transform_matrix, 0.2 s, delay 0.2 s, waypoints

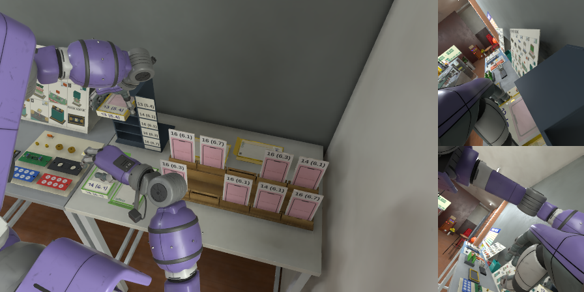R 337 80 248, 3 76 -64, 7 64 76, 24, tips 15 28 124, 24 66 126, 6 66 125, -10 40 66. L 582 204 222, -1 7 -100, 17 -98 -7, 96, tips 15 11 123, 21 -107 124, 3 -106 126, -13 -106 122. Base. Camera 12 -379 857, 64 25 -72, 40 -91 5
right matrix: -0.997 0.065 0.035 0.337 0.069 0.642 0.764 0.080 0.028 0.764 -0.645 0.248; gripper: 0.024; thumb: 0.015 0.028 0.124; index: 0.024 0.066 0.126; middle: 0.006 0.066 0.125; ring: -0.010 0.040 0.066
left matrix: 0.986 0.165 -0.008 0.582 0.165 -0.984 0.071 0.204 0.004 -0.072 -0.997 0.222; gripper: 0.096; thumb: 0.015 0.011 0.123; index: 0.021 -0.107 0.124; middle: 0.003 -0.106 0.126; ring: -0.013 -0.106 0.122
base: 0.000 0.000 0.000

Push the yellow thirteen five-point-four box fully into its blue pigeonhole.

right matrix: -0.997 0.066 0.035 0.337 0.069 0.642 0.764 0.080 0.028 0.764 -0.645 0.248; thumb: 0.015 0.027 0.124; index: 0.024 0.066 0.125; ring: -0.010 0.041 0.065
left matrix: 0.986 0.165 -0.008 0.575 0.165 -0.984 0.071 0.203 0.004 -0.071 -0.997 0.222; gripper: 0.095; thumb: 0.015 0.017 0.120; index: 0.022 -0.111 0.122; middle: 0.004 -0.109 0.123; ring: -0.013 -0.110 0.120
